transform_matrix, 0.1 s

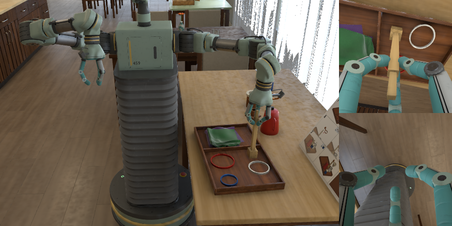R 423 -190 340, 25 0 -97, -70 -70 -18, 38, tips 0 -27 147, 23 13 146, -23 13 147. L 523 456 187, -1 -8 -100, 71 70 -7, 12, tips 0 12 146, 16 -9 146, -9 -7 145. Base. Camera 1732 88 883, -88 1 -47, 3 100 -2
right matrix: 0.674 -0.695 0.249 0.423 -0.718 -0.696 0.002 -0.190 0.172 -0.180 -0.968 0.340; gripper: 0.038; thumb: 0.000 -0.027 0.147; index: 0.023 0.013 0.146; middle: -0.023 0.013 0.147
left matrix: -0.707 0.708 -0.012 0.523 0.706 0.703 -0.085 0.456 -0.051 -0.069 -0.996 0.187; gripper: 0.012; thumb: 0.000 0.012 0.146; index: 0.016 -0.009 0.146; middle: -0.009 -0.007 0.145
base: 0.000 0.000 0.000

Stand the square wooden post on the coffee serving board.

right matrix: 0.674 -0.696 0.249 0.423 -0.718 -0.696 0.002 -0.190 0.172 -0.180 -0.969 0.340; index: 0.023 0.013 0.147; middle: -0.024 0.014 0.147
left matrix: -0.708 0.706 -0.012 0.523 0.705 0.705 -0.085 0.457 -0.052 -0.069 -0.996 0.179; gripper: 0.000; thumb: 0.002 0.001 0.140; index: 0.000 0.005 0.135; middle: -0.004 -0.005 0.143
